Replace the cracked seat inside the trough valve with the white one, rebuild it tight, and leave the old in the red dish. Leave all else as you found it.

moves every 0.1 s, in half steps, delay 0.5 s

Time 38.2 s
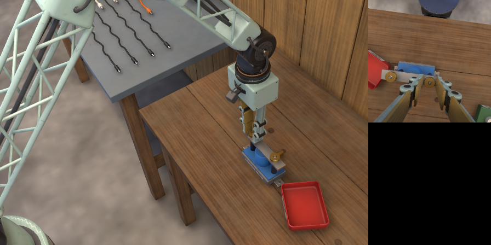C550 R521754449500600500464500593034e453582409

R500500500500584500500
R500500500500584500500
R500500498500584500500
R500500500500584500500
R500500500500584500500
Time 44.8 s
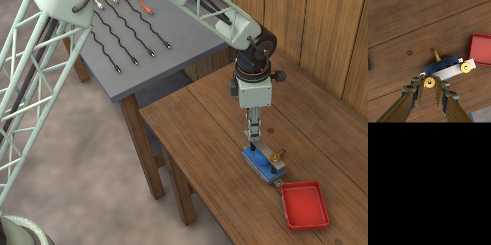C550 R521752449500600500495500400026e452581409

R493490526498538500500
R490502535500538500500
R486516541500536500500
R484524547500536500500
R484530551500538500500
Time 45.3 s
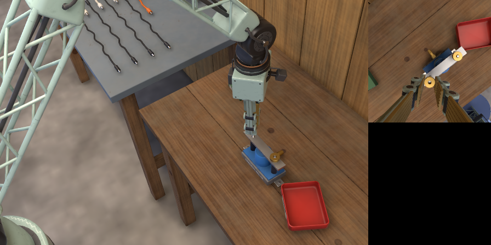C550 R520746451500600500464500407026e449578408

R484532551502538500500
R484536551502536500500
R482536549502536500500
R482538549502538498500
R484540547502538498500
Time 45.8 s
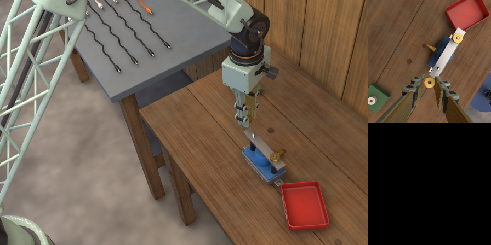C550 R516751463500600499432499427026e448581416

R486542543502536500500
R488546539502536500500
R490550533502536500500
R491550526502538500500
R495548516502538498500
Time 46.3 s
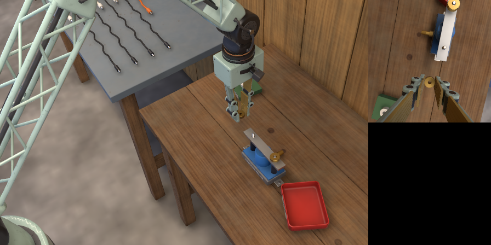C550 R512760474500600499413500451026e449588426

R496542506502536498500
R498532502502536498500
R500522500502538500500
R500516500502538500500
R500514500500534500500
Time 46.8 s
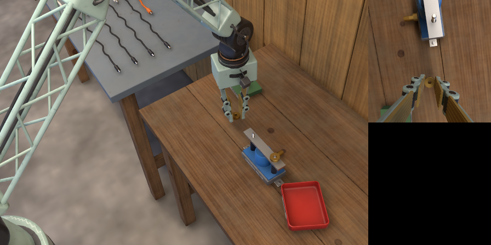C550 R510773482499600499401499483026e453597434

R500508500500520500500
R500502500500508500500
hold
hold
R500502500500500500513
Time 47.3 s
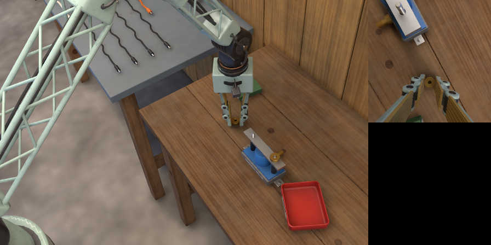C550 R509779482500600500401500517026e455601436

hold
hold
hold
R500498500500502500500
R500490500500516500500
R500480500500530500500
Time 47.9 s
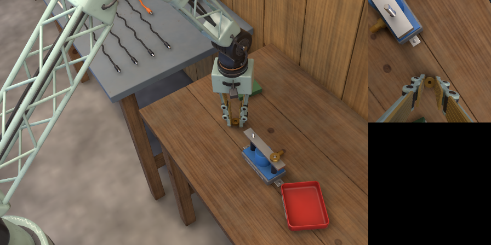C550 R509779482500600500402500520026e455601436

R500466500500538500500
R500456500500538500500
R500444500500538500500
R500438500500538500500
R502440496500538502500
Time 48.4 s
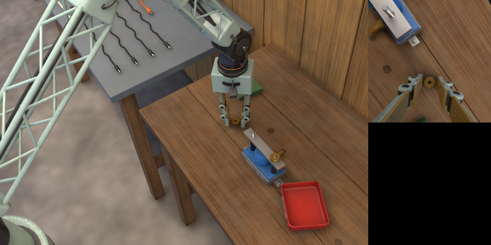C550 R509777482500600500405500531039e454599435

R506444490500538502500
R513452473498538502500
R518456461498538500500
R522466451500538500500
R523474445500538502500
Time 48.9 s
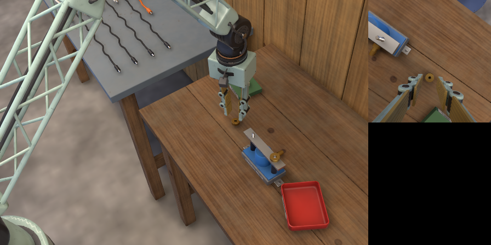C550 R509765482501600501419500559039e449591431

R527480441500538502500
R527486439498538500500
R525486439498540500500
R525484439498540500500
R527484439498538500500
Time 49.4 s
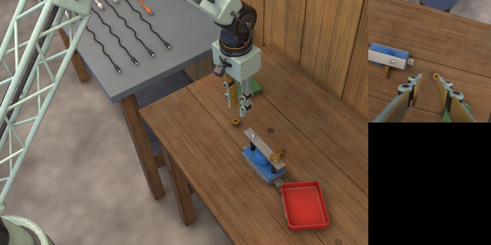C550 R513753473501600501445500583039e448584421

R527484439498538500500
R527486439498538500500
R527486439498538500500
R527486439498538500500
R527486439498538500500
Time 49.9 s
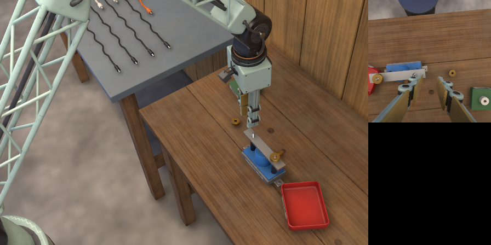C550 R520749457500600501478499598039e450581411

R527490439498538500500
R525498441498538500500
R522512449498538500500
R518522459498538498500
R513534473498538498500
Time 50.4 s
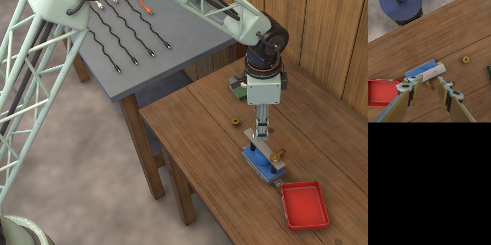C550 R528745440500600501517499599039e453578401

R507538484498538500500
R504536492498538500500
R502528496498538498500
R500520500498538498500
R498516500500536500500
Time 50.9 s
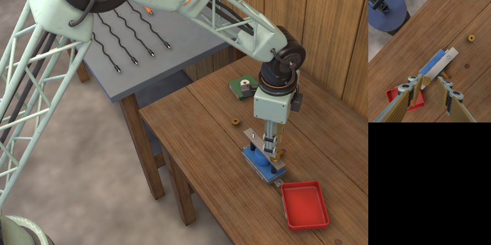C550 R534747428500600501546499589039e457580395

R498508500500524500500
R500502500
hold
hold
R500500500500500500475
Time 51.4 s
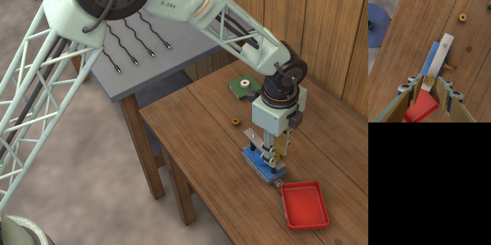C550 R534755427500600500574500567039e461583396

hold
hold
hold
hold
hold
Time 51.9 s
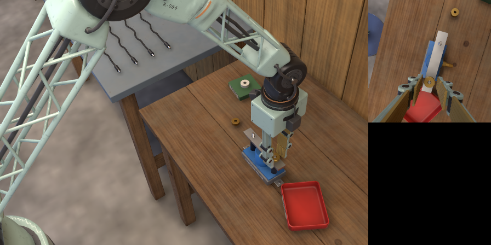C550 R534756427500600500579500561039e461584396

R500500500500494500500
R500500500500466500500
R500500500500434500500
R500500500500418500500
R500500500500416500500
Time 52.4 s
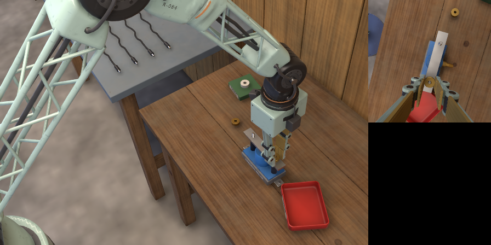C550 R534756427500600500579500561026e461583396

R500500500500416500500
R500500500500418500500
R500500500500418500500
R500500500500418500500
R500500500500416500500
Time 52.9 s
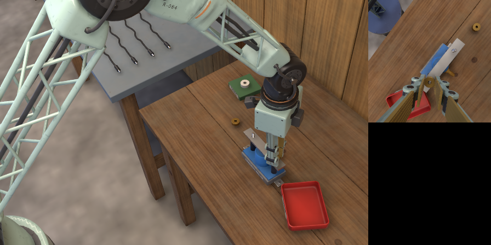C550 R534756427500600500529500596024e461583396

R500500500500416500500
R500500500500418500500
R500500498500418500500
R500500498500416500500
R500500498500416500500
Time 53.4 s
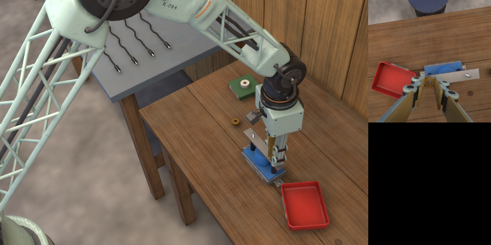C550 R534756427500600500455500589024e461583396

R500500498500418500500
R500500498500418500500
R500500498500416500500
R502500498500416500500
R502500498500418500500
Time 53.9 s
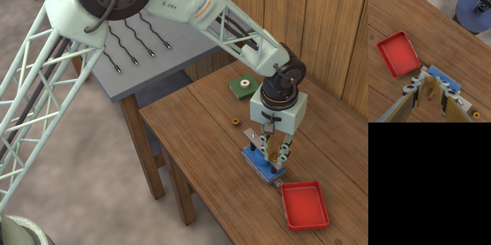C550 R534756427500600500408500540024e461583396

R502500498500418500500
R502500498500418500500
R502500498500416500500
R502500498500416500500
R502500498500416500500
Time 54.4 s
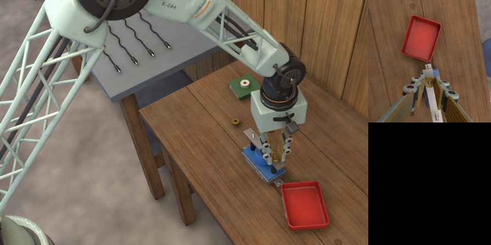C550 R534756427500600500406500466024e461583396

R502500500500418500500
R502500500500418500500
R502500500500418500500
R502500500500442500500
R502500500500474500500
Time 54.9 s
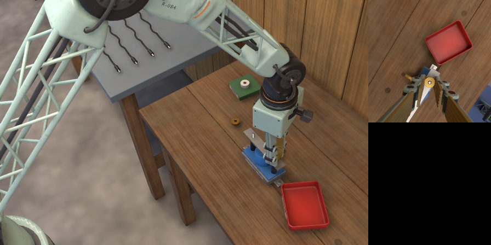C550 R534756427500600500455500411024e461583396

hold
hold
R502500500500500500510
hold
hold
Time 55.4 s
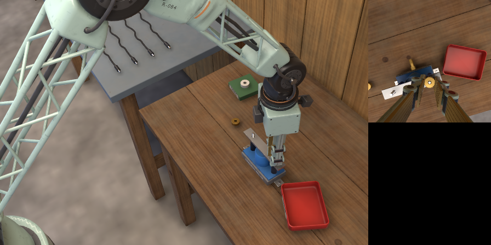C550 R534755427500600500510500401024e461583396

hold
R500500500500502500500
R500500500500526500500
R500500500500558500500
R500500500500578500500
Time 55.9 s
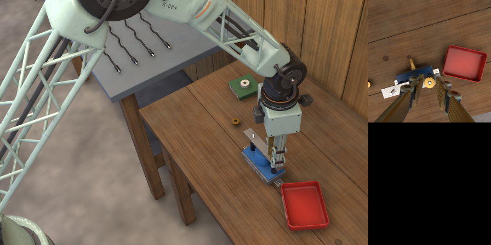C550 R534755427500600500511500401035e461583396

R500500500498584500500
R500500500498586500500
R500500500500584500500
R500500500500584500500
R500500500500584500500
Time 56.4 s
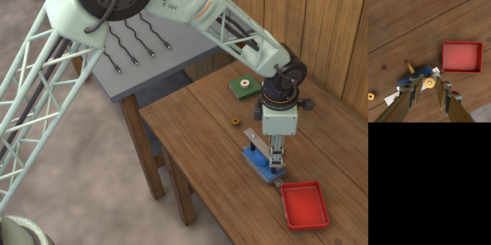C550 R534756427500600500476500403035e461583396

R500500500500584500500
R500500500500584500500
R500500500500584500500
R500500500500584500500
R500500500500584500500
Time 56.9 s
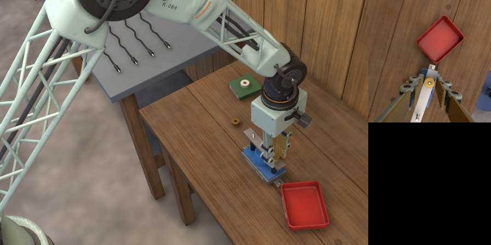C550 R534755427500600500415500447035e461583396

R500500500500584500500
R500500500500584500500
R500500500500584500500
R500498500500584500500
R500500500500584500500
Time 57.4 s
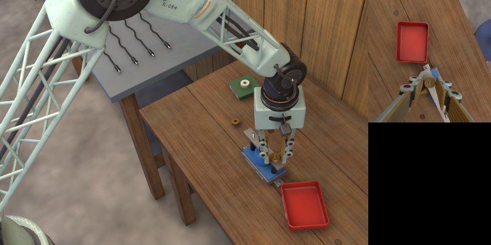C550 R534755427500600500404500529035e461583396

R500500500500584500500
R500500500500584500500
R500500500500584500500
R500500500500584500500
R500500500500584500500
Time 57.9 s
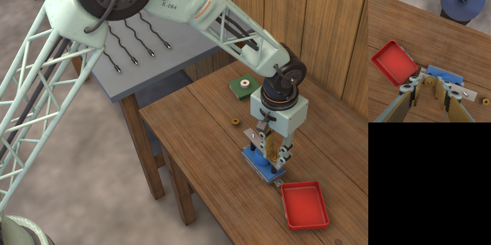C550 R534755427500600500445500583035e461583396

R500500500500584500500
R500500500500584500500
R500500500500584500500
R500500500500584500500
R500500500500584500500
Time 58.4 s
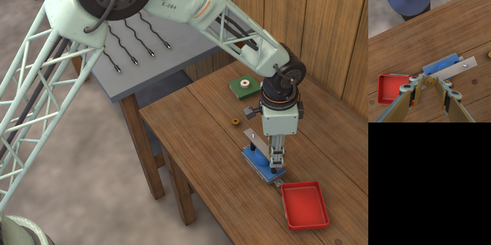C550 R534755427500600500519500598035e461583396

R500500500500584500500
R500500500500584500500
R500500500500582500500
R500500500500582500500
R500500500500584500500
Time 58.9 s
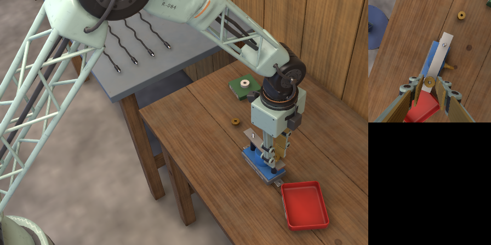C550 R534755426500600500586500551035e461583396

R500500500500584500500
R500500500500584500500
R500500500500578500500
R500500500500550500500
hold
